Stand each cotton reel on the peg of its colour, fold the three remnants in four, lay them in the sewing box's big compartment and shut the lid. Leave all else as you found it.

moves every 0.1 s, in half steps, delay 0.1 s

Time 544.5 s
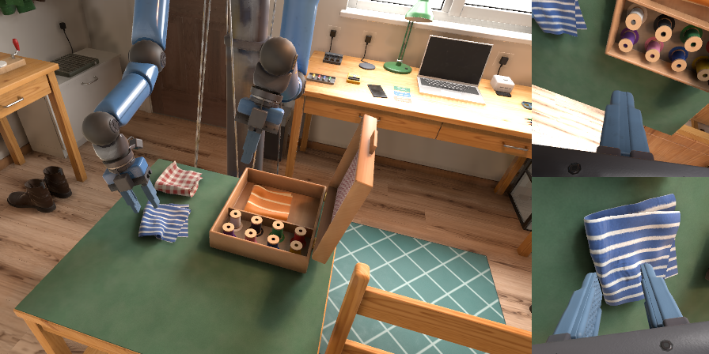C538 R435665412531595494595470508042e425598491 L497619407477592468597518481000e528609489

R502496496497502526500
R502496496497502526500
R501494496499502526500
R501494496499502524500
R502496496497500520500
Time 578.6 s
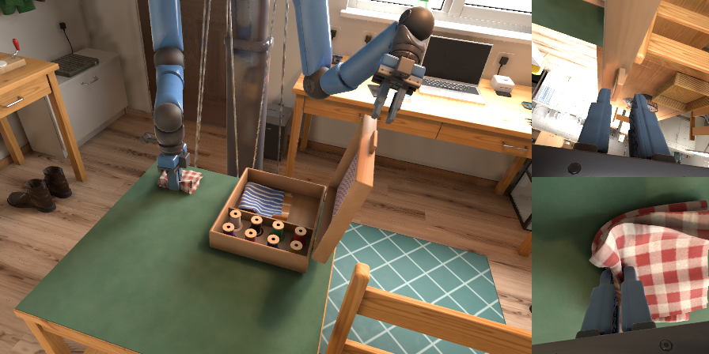C538 R445676448500600500521500598010e433610522 L569591414469568433595517473022e551608492

R504474502502500500500
R506458503502500500497
R505448507500500500500
R505442507496504501500
R505442505494508501500
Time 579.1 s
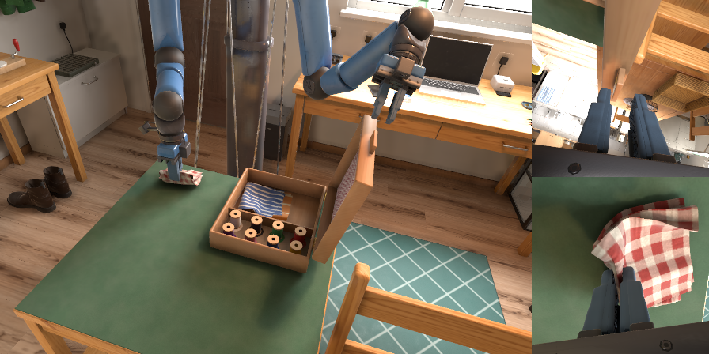C538 R446669449500600500521500598008e432611524 L569591414469568433595517473022e551609492

R508442503494510501500
R508444503494512503500
R512454500494514501500
R517464496494518497500
R519474490495522493500
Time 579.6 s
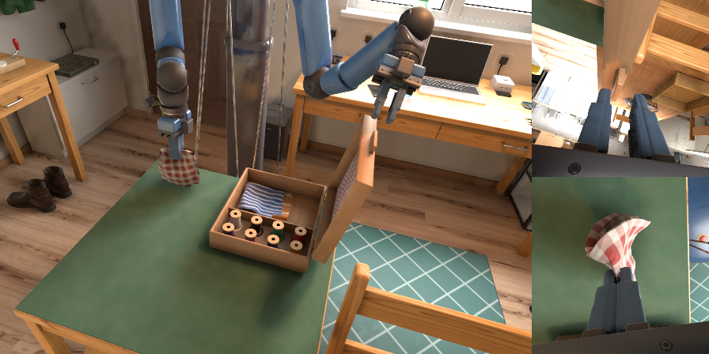C538 R447650451498600493531507595003e432611527 L569591414469568433595517473022e551608492

R522482487497526492500
R524486487497528492500
R526486487497528492500
R526486487497528492500
R526486485495526491500
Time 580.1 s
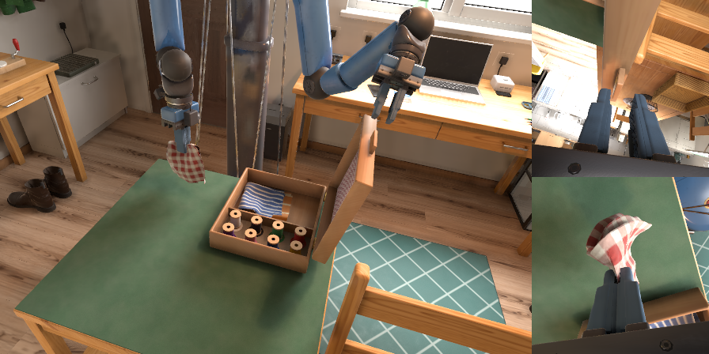C538 R453644449503599489554508584003e434611525 L569591414469568433595517473022e551609492

R524486485495526491500
R524486487497528492500
R526486487497528492500
R526486487497528492500
R524488487497526492500
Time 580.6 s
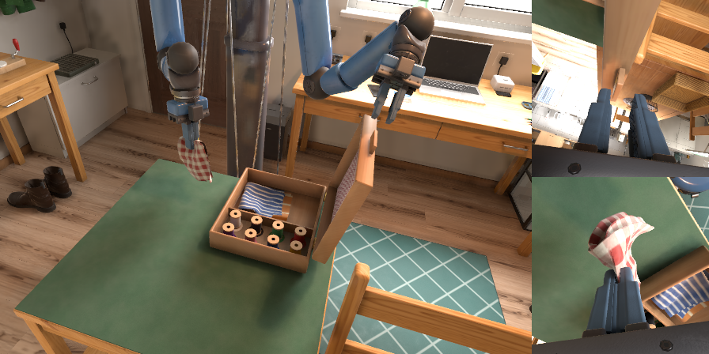C538 R460639447507598483575506566003e435610523 L569591414469568433595517473022e551608492

R526490489499526490500
R528494489503526490500
R528496489507526489500
R527498491507526489500
R529500492507526489500
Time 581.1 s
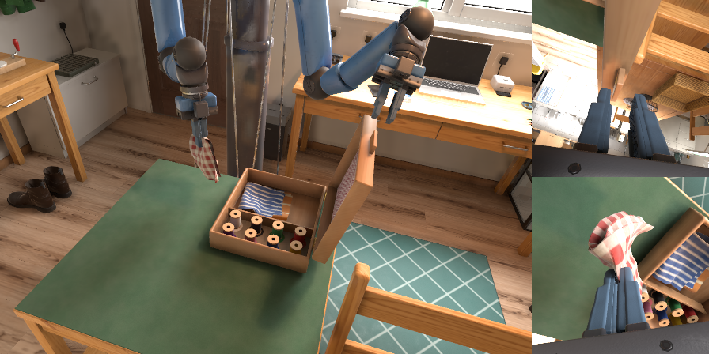C538 R467635444512598482589498545003e437610520 L569591414469568433595517473022e551609492

R529500492507526489500
R529498492507526489500
R529498492505526489500
R529498492505524489500
R523500491505520491500
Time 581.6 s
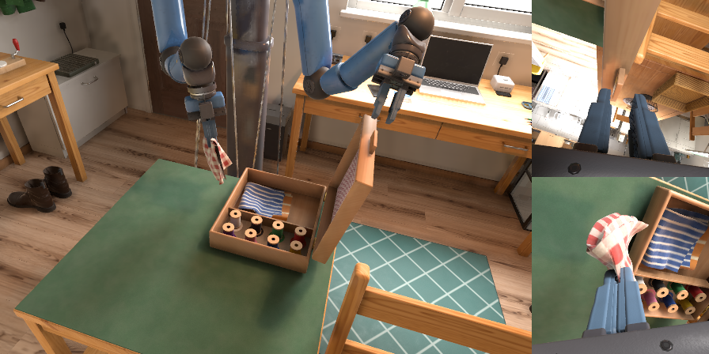C538 R474634443517597484596487523003e439609517 L569591414469568433595517473022e551608492

R517500492505516493500
R511502495
hold
hold
hold
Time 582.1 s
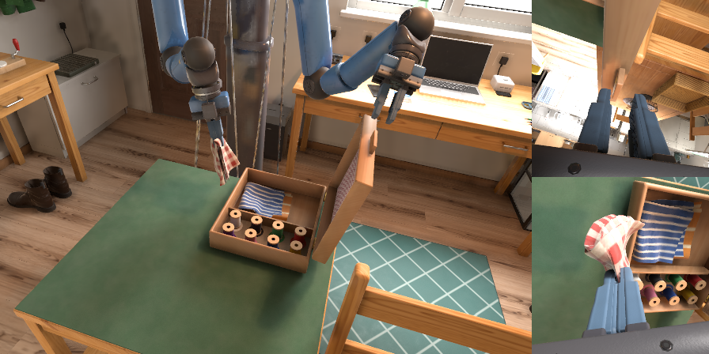C538 R478633443521597485598480508003e440608515 L569591414469568433595517473022e551609492

hold
hold
R513506494
R525506491
R538508487502502498500
R544510485
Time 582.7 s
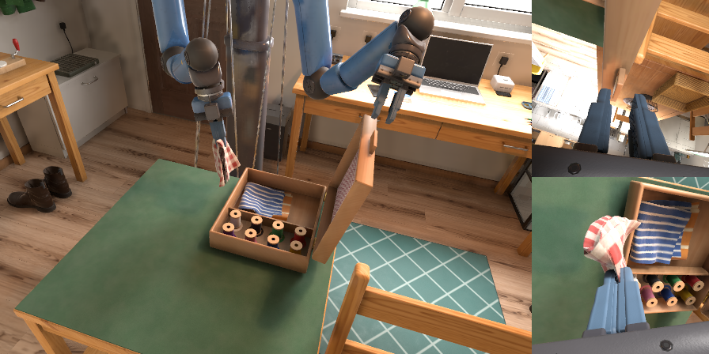C538 R481633442521597485598480509003e441608514 L569591414469568433595517473022e551609492

R548510486
R548510486502500498500
R548508486
R546508486
R548510486502502498500
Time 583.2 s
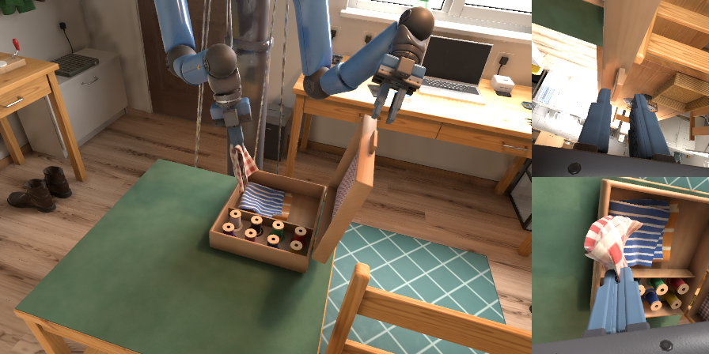C538 R493635439522597487597478507003e447605509 L569591414469568433595517473022e551609492

R548510486
R548510486
R546512486500500498500
R546516486
R546518486502500498500
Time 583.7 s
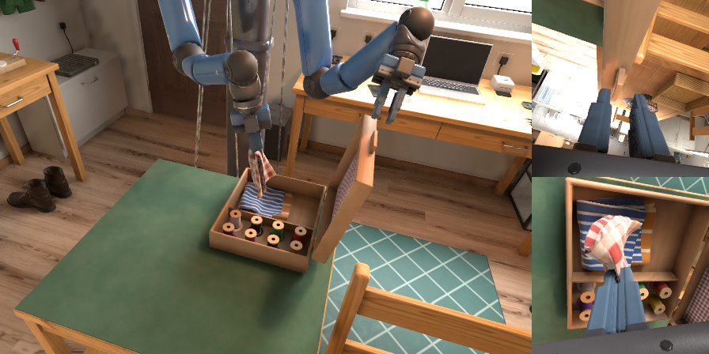C538 R506637437523596488597477506003e453601505 L569591414469568433595517473022e551609492

R546520486
R546520484500502498500
R546522484500502498500
R546522484
R544522483500500498500
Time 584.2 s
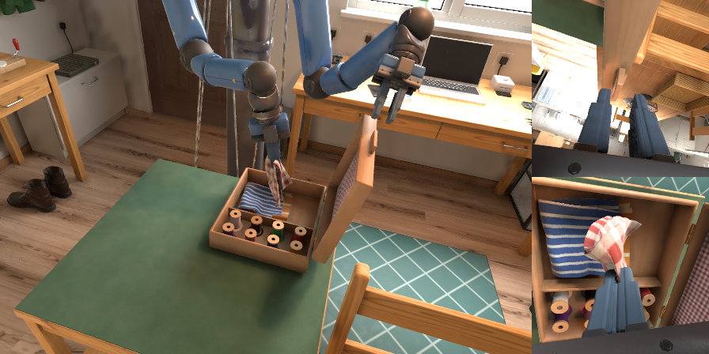C538 R518641434524596489597476505003e460597500 L569591414469568433595517473022e551609492

R546522484
R546524484500500498500
R542528483
R538536485
R534540484
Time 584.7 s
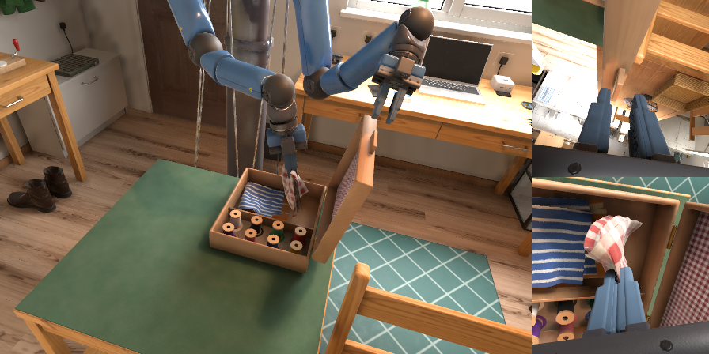C538 R529646431525596489597475505003e467590495 L569591414469568433595517473022e551609492

R528536485
R524528487500502498500
R515518490
R509510491
hold
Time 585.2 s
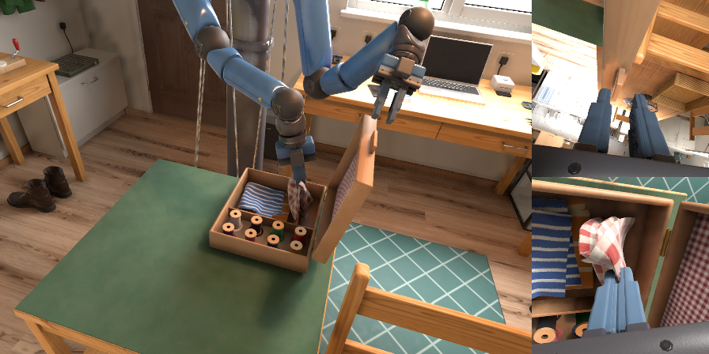C538 R535653429526596489597474504003e471585492 L569591414469568433595517473022e551609492

hold
hold
hold
hold
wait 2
R505516493
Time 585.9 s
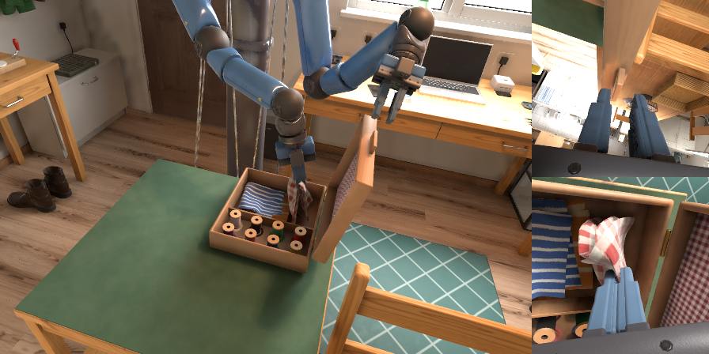C538 R535653429526596489597474504003e471585492 L569591414469568433595517473022e551609492

R503522492
R499528492502502498500
R497532494502504496500
R493532495503504494500
R489528495503506492500
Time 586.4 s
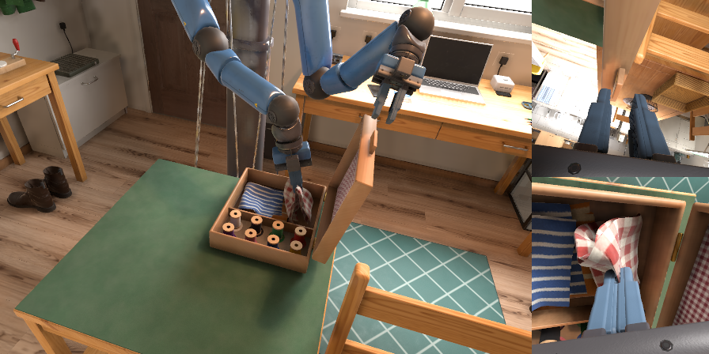C538 R533658430528596490596472502003e470586492 L569591414469568433595517473022e551609492

R486528496503506492500
R486528498503506494500
R486524498503508494500
R484526498503508492500
R484524498503506492500
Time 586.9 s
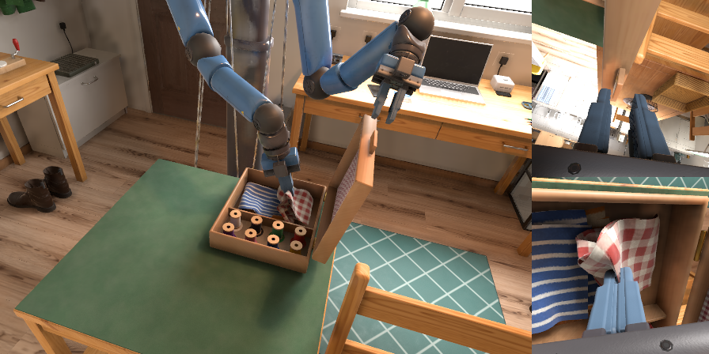C538 R528663431533594490594466495003e465591495 L569591414469568433595517473022e551609492

R484522500503508492500
R482522500503508492500
R482520500503508492500
R486516498501506494500
R490514497501506496500
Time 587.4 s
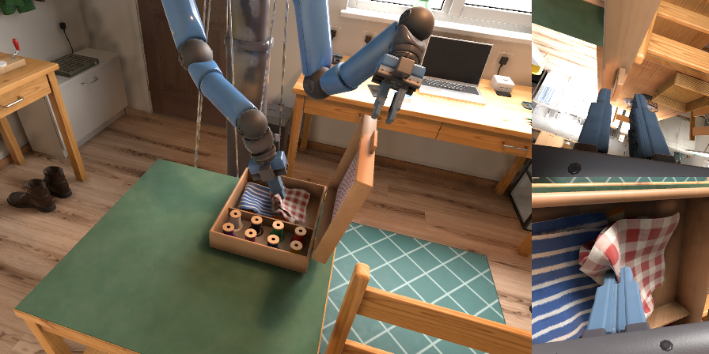C538 R522667432539591489591460488003e458597499 L569591414469568433595517473022e551609492

R497510496
hold
hold
hold
hold
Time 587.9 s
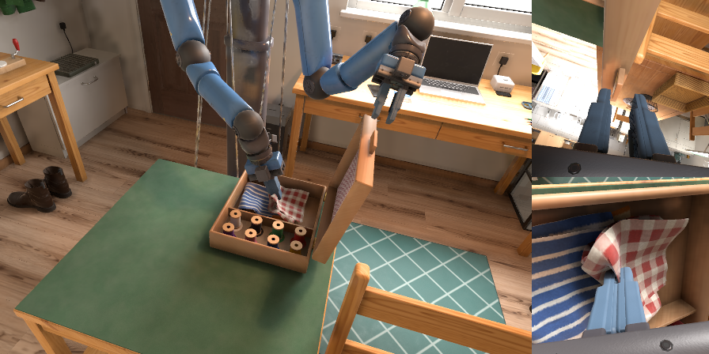C538 R521668433540591489590458486003e456598501 L569591414469568433595517473022e551609492

hold
R505508495
hold
hold
R503508494500500500523
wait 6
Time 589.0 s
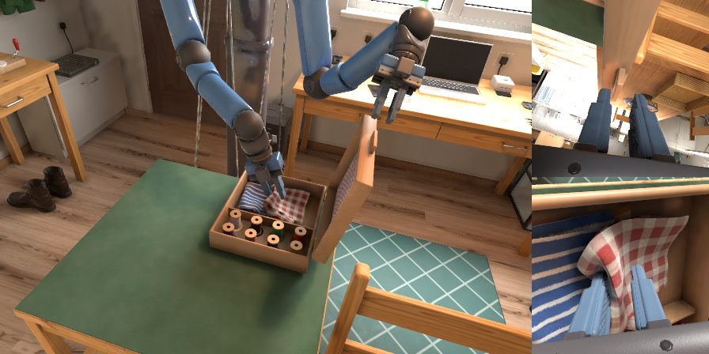C538 R521668433540591488590458486026e456598501 L569591414469568433595517473022e551609492

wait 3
R499496496
R494482497
R488470498
R484462502502500500500
R482460502
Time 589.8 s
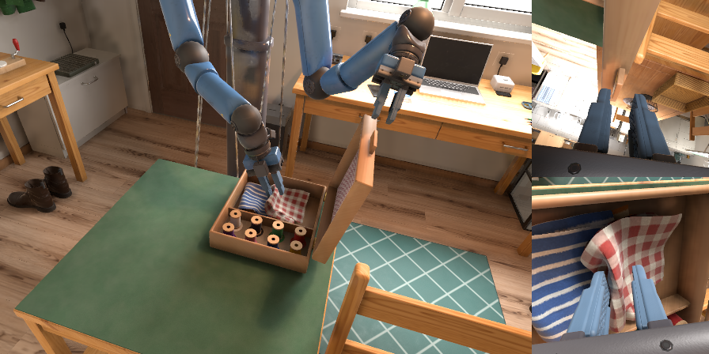C538 R519664433540591488590458486026e454600503 L569591414469568433595517473022e551609492

R480462501
R475468503
R469472504502500500500
R463478505502502502500
R459480505502502502500
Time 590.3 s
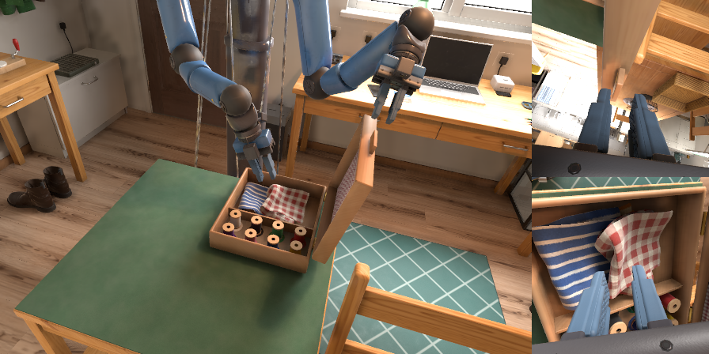C538 R512653435540591489590458486026e449603507 L569591414469568433595517473022e551609492

R457482505504502502500
R457482505503502504500
R457482507501502504500
R459482505502502502500
R467486504504502502500
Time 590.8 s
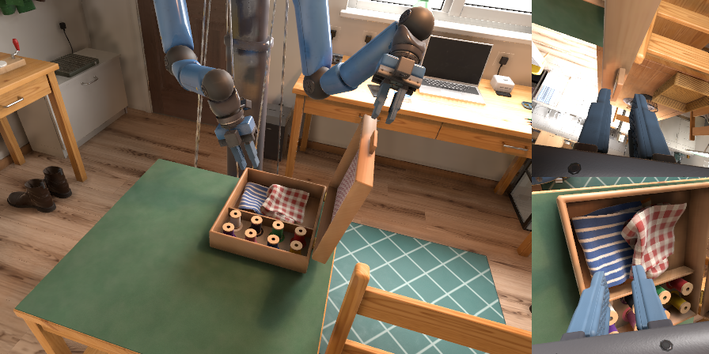C538 R498645438538592489591461483026e444606511 L569591414469568433595517473022e551608492

R476490501
R488498498
hold
hold
R505506495498494502524
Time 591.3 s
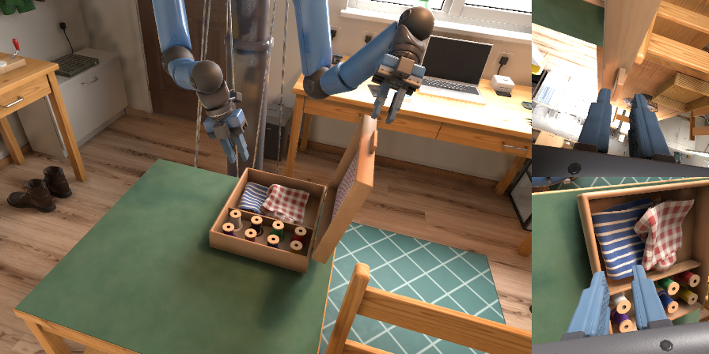C538 R492642439537593490591462481026e442607512 L569591414469568433595517473022e551609492

R509508493496486503500
R513510494494478503500
R517510492492472503500
R519510492491470505500
R517512492491470505500
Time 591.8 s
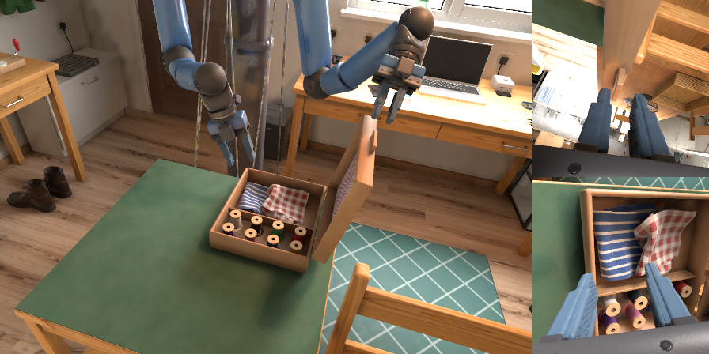C538 R495643439536593491593464498050e443606511 L569591414469568433595517473022e551609492

R515512492491472505500
R517510492489472505500
R517510492489470505500
R517512492491470505500
R517512490491472505500
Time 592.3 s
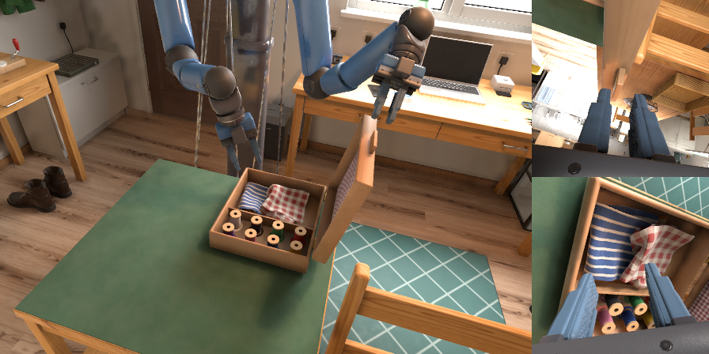C538 R499644438534594492591470528050e446605508 L569591414469568433595517473022e551609492

R517512490491472505500
R517510492491470505500
R517510492491470505500
R517512492489472505500
R517512492490472503500
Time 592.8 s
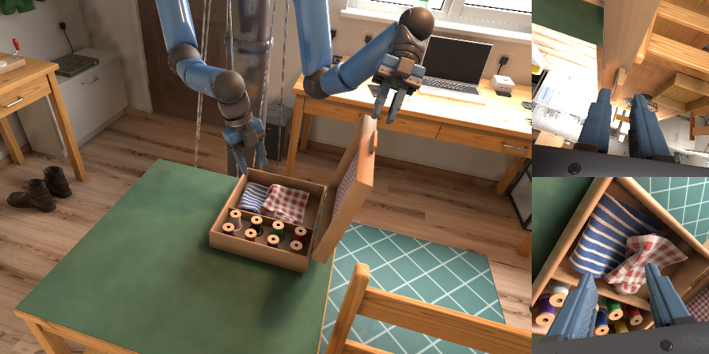C538 R503646437531595494580477555050e449603506 L569591414469568433595517473022e551609492

R517510490492470503500
R517512490491470505500
R517512492491472505500
R517512492491472505500
R517510490489470505500
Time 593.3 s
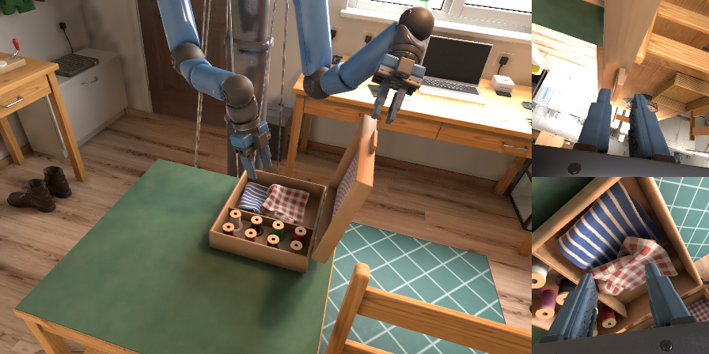C538 R507648436529595493562486577050e452601504 L569591414469568433595517473022e551609492

R517512490491470505500
R517512490491472505500
R517512490491472505500
R515510492492476503500
R511510493494484501500
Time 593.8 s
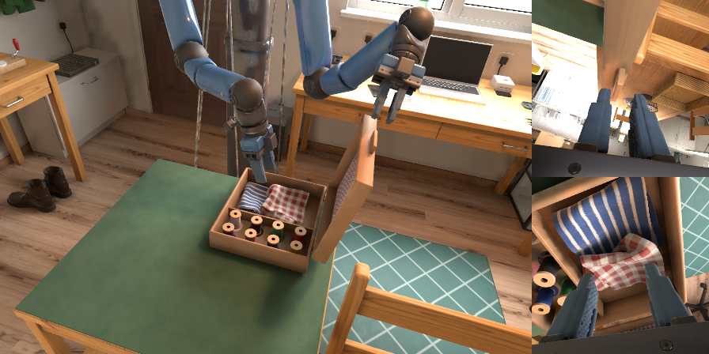C538 R511650434527596493538496592050e455599502 L569591414469568433595517473022e551609492

R507508495498492502500
hold
hold
hold
R505512493
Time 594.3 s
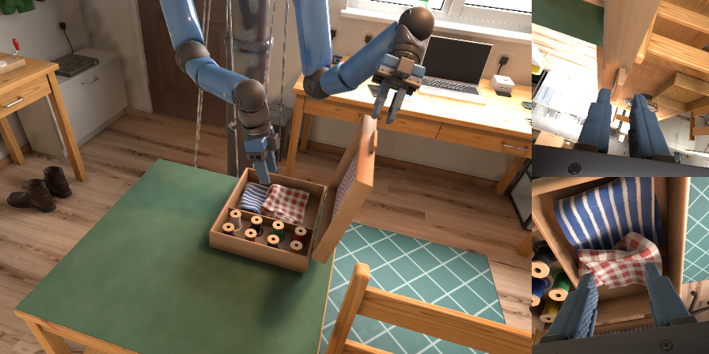C538 R512651434526596492531499595050e456599501 L569591414469568433595517473022e551609492

R507518491
R511522489
R513526490
R513530490
R511532489
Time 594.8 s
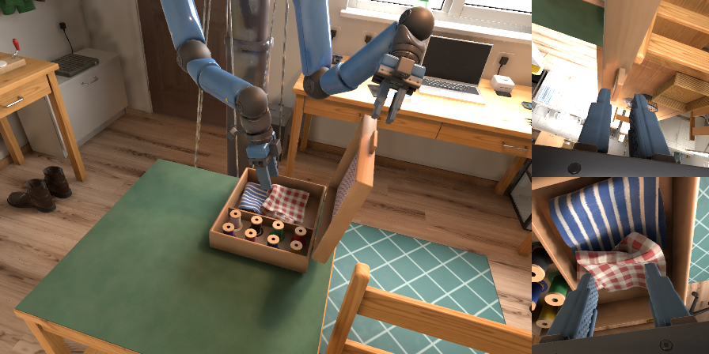C538 R514655433526596492531499595050e457598500 L569591414469568433595517473022e551609492

R512530487
R514530488
R509530489
R505532493
R503532494
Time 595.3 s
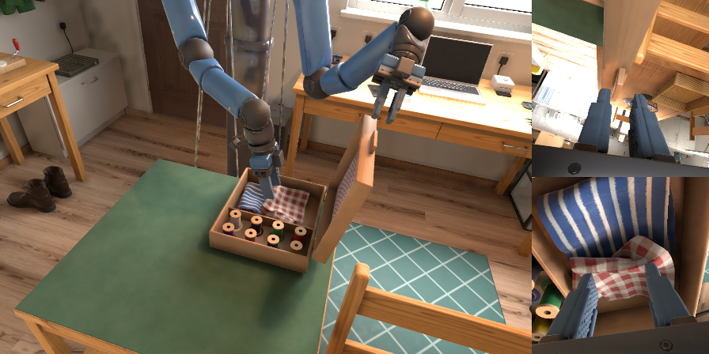C538 R516662432526596492531499595050e459596498 L569591414469568433595517473022e551609492

R499532494
R497532494
R497532496500498500500
R499528496
R501522496
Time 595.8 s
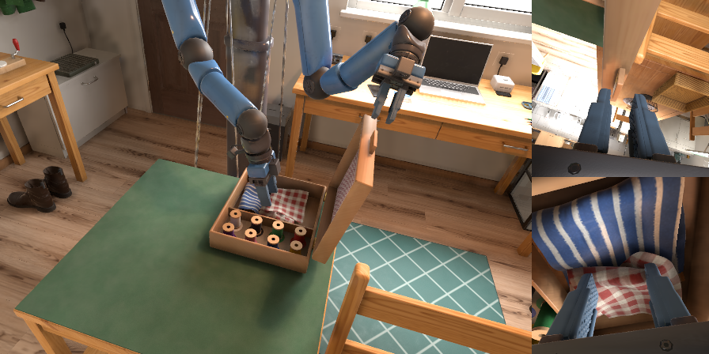C538 R515669432526596492530499595050e459596497 L569591414469568433595517473022e551609492

R501516494
R503510494
hold
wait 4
R503510492
hold
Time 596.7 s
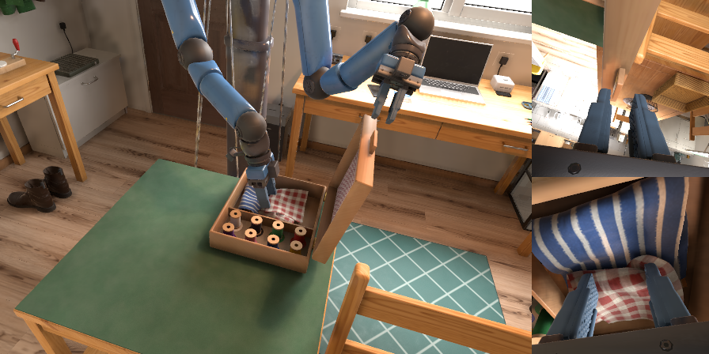C538 R514670432527596492530499595050e458596497 L569591414469568433595517473022e551609492

R505510495
hold
hold
hold
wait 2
R503496494
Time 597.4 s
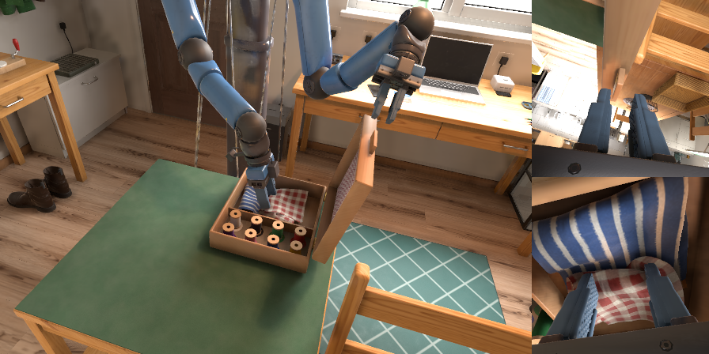C538 R514671432527596492530499595050e458596497 L569591414469568433595517473022e551609492

R503484494
R501474494502502500500
R499464496
R494462497
R488464498
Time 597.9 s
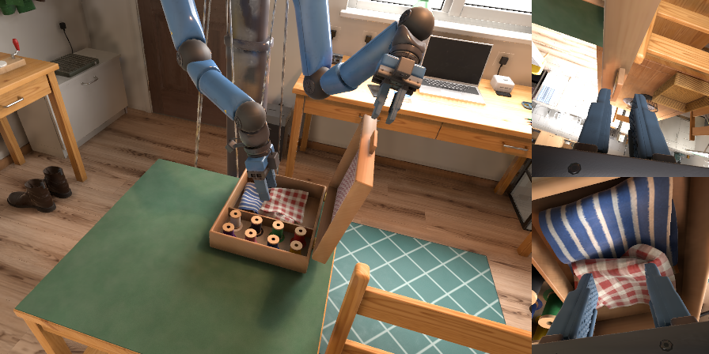C538 R514664432527596492531499595050e457597499 L569591414469568433595517473022e551609492

R484464500
R484466500
R488472498
R492482499
R498494498
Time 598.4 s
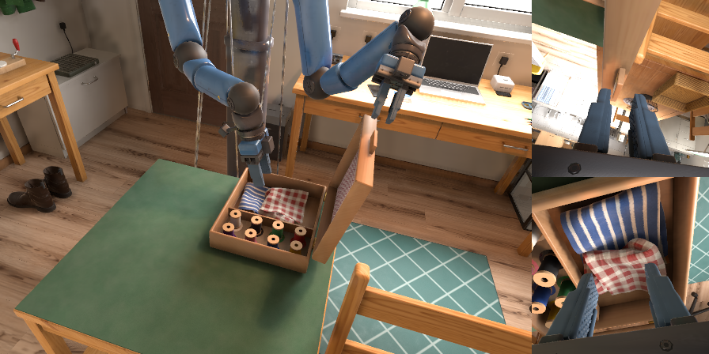C538 R509652434527596492531499595050e454600502 L569591414469568433595517473022e551609492

R503502494
hold
hold
hold
hold
R486500500502500502500 L501504494500500500496
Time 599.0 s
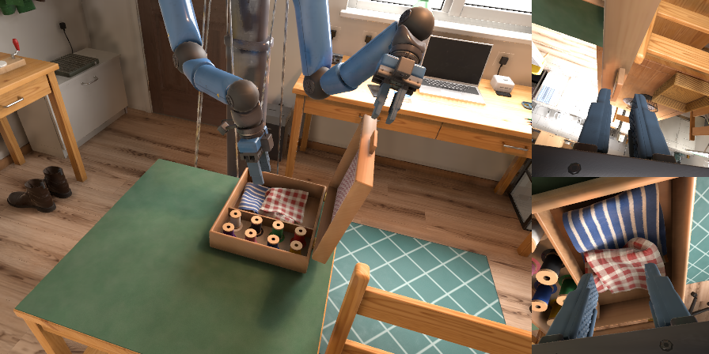C538 R508651434526596493531499595050e454600502 L569591414469568433595517473022e551609492

R465496506501502506500 L501506492
R446492509501504508500 L499506490502500500500
R434488512501506510500 L498506488
R430486513502506512500 L498508488504500499500
R428486513502506512500 L500508486
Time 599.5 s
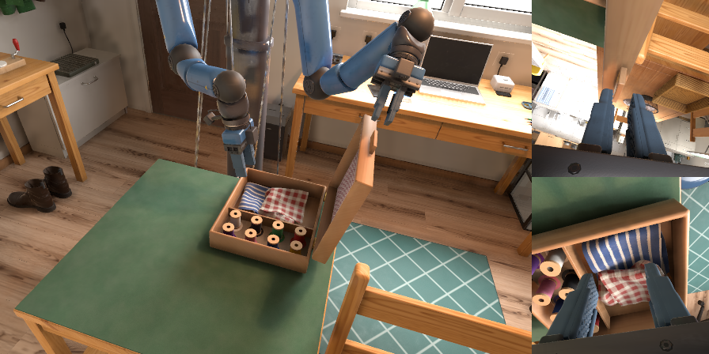C538 R495647437520598492534501594050e449603506 L568592413469568434595517473018e551608491

R428486513502506512500 L500508486502500500500
R428486515502506512500 L500508486502500500500
R430484515502506512500 L500506488504500501500
R428484515502506514500 L500506488
R428486513502506512500 L498506486502500498500
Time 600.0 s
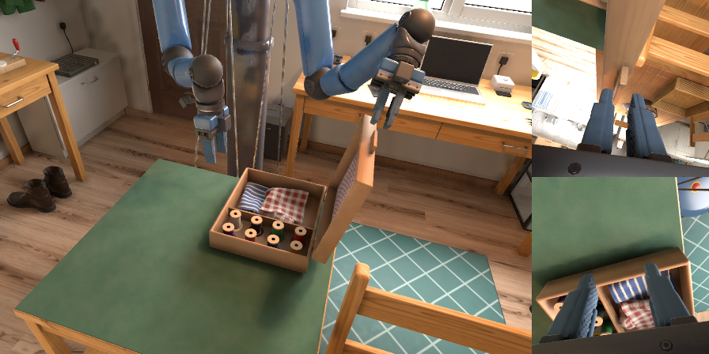C538 R474642442508599493539503592050e442607512 L567592410469570436595518474018e551608489

R428486513500506512500 L498508486502502498500
R430488515500506512500 L500508488
R430494515499508508500 L500508488504500501500
R430502515498508504500 L498506488
R429504517498508502500 L498506486502500498500
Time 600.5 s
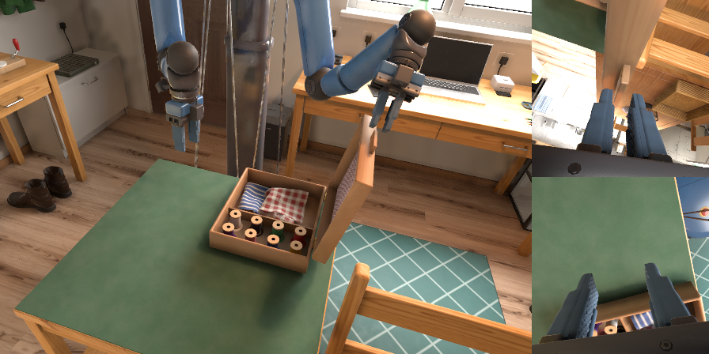C538 R456638446500600492544507589050e436609518 L566593408469572438595518473018e551607487

R429502519498510502500 L500506486502500498500
R429502519500510502500 L500508488
R431502519500510502500 L500510488504500501500
R431502519498510500500 L498510488
R429502519498510500500 L498508488
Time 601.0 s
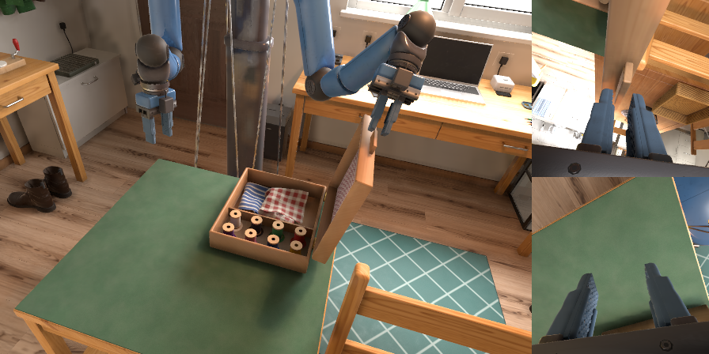C538 R434637453498600490553509584050e431611527 L565594405470574440595518474018e551607486

R429504519498510502500 L500510488
R431504519496510501500 L500510488
R431504519496512501500 L499512490
R429502519498512500500 L499512490
R429502517498510500500 L499512490
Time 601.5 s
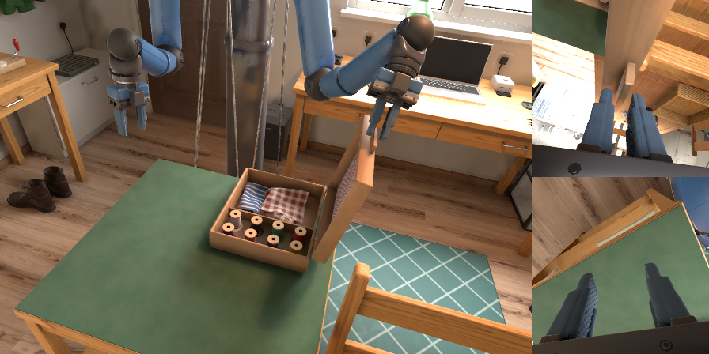C538 R416637459497599487561512579050e428612535 L564596403470574440595518474018e551607485

R429504517498510502500 L499512490
R431504519498510502500 L500512488
R431504519498510502500 L500512488
R431502517498510502500 L499512490
R444502515498508500500 L499512492
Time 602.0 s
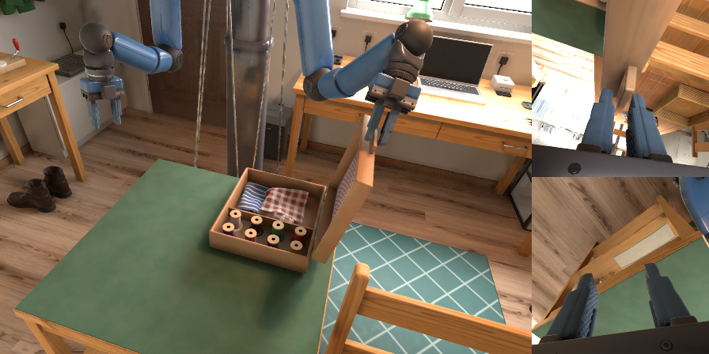C538 R394637466496599484569514571050e428612538 L563598401470574440595518474018e550607485

R459504509498506500500 L501510492
R478504501
R494502497
R502502496502500502500
hold
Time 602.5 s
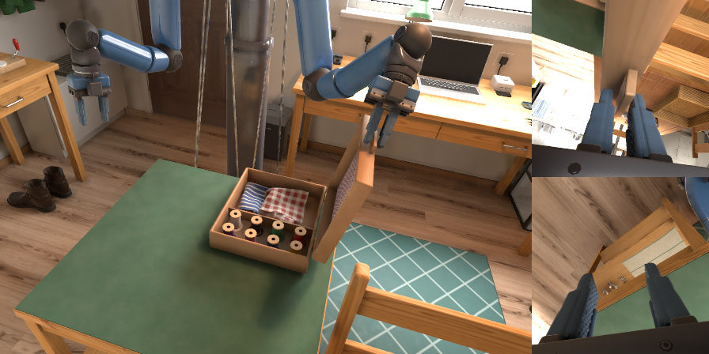C538 R386637468496598483571515569050e427612538 L563599401470574440595518474018e550607485

hold
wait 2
R501502496
R501500496
hold
hold
